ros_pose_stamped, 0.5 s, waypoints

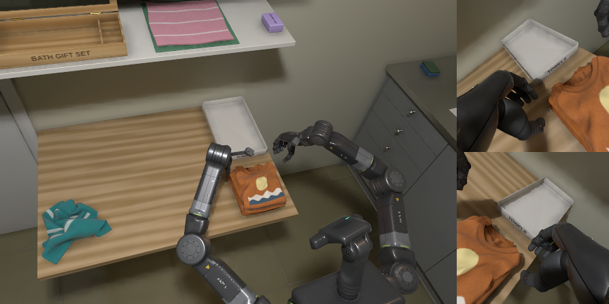R 682 -87 138, -10 20 -98, 97 22 -5, 37, tips 15 21 124, 21 73 125, 4 73 125, -13 73 121, -27 75 110. L 691 139 138, -11 -18 -98, -95 30 5, 35, tips 15 -22 124, 21 -72 125, 4 -73 125, -13 -73 122, -27 -75 109. Base. Camera -48 537 1244, 56 -30 -77, -36 -93 9
right_pose: {position: {x: 0.6818, y: -0.0869, z: 0.1378}, orientation: {x: -0.623, y: -0.774, z: -0.047, w: 0.100}}
right_gripper: {position: 0.0367}
right_thumb: {thumb_x: 0.0151, thumb_y: 0.0212, thumb_z: 0.1243}
right_index: {index_x: 0.0210, index_y: 0.0728, index_z: 0.1255}
right_middle: {middle_x: 0.0041, middle_y: 0.0730, middle_z: 0.1250}
right_ring: {ring_x: -0.0125, ring_y: 0.0732, ring_z: 0.1213}
right_little: {little_x: -0.0273, little_y: 0.0752, little_z: 0.1096}
left_pose: {position: {x: 0.6907, y: 0.1393, z: 0.1380}, orientation: {x: 0.590, y: -0.800, z: 0.040, w: 0.097}}
left_gripper: {position: 0.0354}
left_thumb: {thumb_x: 0.0153, thumb_y: -0.0223, thumb_z: 0.1237}
left_index: {index_x: 0.0212, index_y: -0.0720, index_z: 0.1251}
left_middle: {middle_x: 0.0039, middle_y: -0.0732, middle_z: 0.1250}
left_ring: {ring_x: -0.0127, ring_y: -0.0729, ring_z: 0.1218}
left_little: {little_x: -0.0272, little_y: -0.0755, little_z: 0.1091}
base: {forward: 0.0000, left: 0.0000, turn_left: 0.000}

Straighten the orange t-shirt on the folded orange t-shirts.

right_pose: {position: {x: 0.6862, y: -0.0812, z: 0.1307}, orientation: {x: -0.621, y: -0.779, z: -0.043, w: 0.080}}
right_gripper: {position: 0.0321}
right_thumb: {thumb_x: 0.0151, thumb_y: 0.0252, thumb_z: 0.1243}
right_index: {index_x: 0.0210, index_y: 0.0698, index_z: 0.1255}
right_middle: {middle_x: 0.0041, middle_y: 0.0720, middle_z: 0.1250}
right_ring: {ring_x: -0.0125, ring_y: 0.0722, ring_z: 0.1213}
right_little: {little_x: -0.0272, little_y: 0.0750, little_z: 0.1096}
left_pose: {position: {x: 0.6935, y: 0.1271, z: 0.1302}, orientation: {x: 0.586, y: -0.805, z: 0.044, w: 0.081}}
left_gripper: {position: 0.0332}
left_thumb: {thumb_x: 0.0152, thumb_y: -0.0242, thumb_z: 0.1238}
left_index: {index_x: 0.0212, index_y: -0.0713, index_z: 0.1252}
left_middle: {middle_x: 0.0039, middle_y: -0.0725, middle_z: 0.1248}
left_ring: {ring_x: -0.0127, ring_y: -0.0726, ring_z: 0.1218}
left_little: {little_x: -0.0270, little_y: -0.0753, little_z: 0.1091}
base: {forward: 0.0001, left: 0.0000, turn_left: 0.000}
